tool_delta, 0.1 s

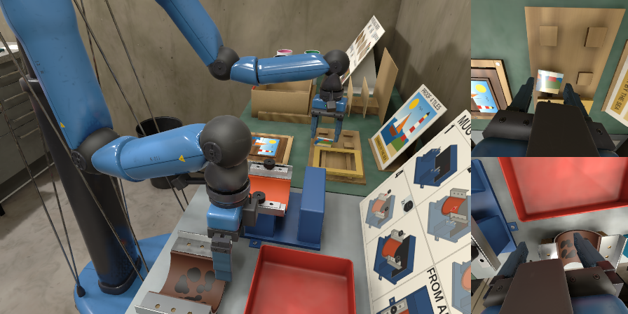R -19 445 403, 0 100 0, -22 0 -98, 94. L 269 476 892, 0 100 -1, 91 0 -41, 60. Base. Camera 521, -1 52 85, 100 3 0

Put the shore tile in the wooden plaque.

R500500500 L500499503500500500500
